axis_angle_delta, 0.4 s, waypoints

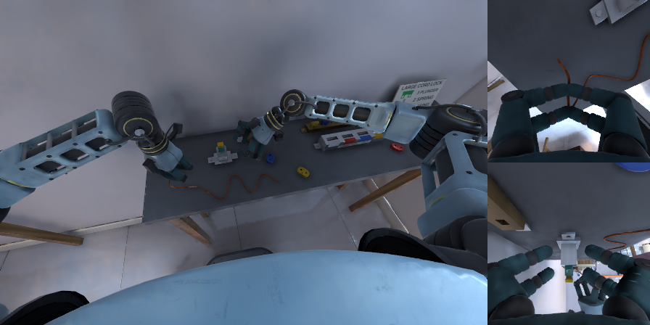R 463 -55 896, -2 71 -70, -100 -3 0, 39, tips 19 -27 112, 19 28 113, -19 27 113, -19 -29 114. L 387 141 916, -1 0 -100, -51 -86 0, 0, tips 19 4 110, 19 -6 110, -19 -5 111, -19 5 110. Base. Head -10 58. Camera 122 -12 1358, 52 -9 -85, -17 -98 0

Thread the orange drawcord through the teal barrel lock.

right position: 0.1 0.0 0.0; gripper: 3.7; thumb: 0.0 0.0 0.0; index: 0.0 0.0 -0.1; middle: 0.0 0.0 -0.1; ring: 0.0 0.1 -0.2
left position: 3.8 -1.3 0.5; rotation: -0.01 0.00 -1.00 38.6; thumb: 0.0 -1.8 -2.0; index: 0.0 2.5 -3.1; middle: 0.0 2.5 -3.2; ring: 0.0 -2.4 -3.1
base: 0.0 0.1 0.0
head: 0.1 0.0
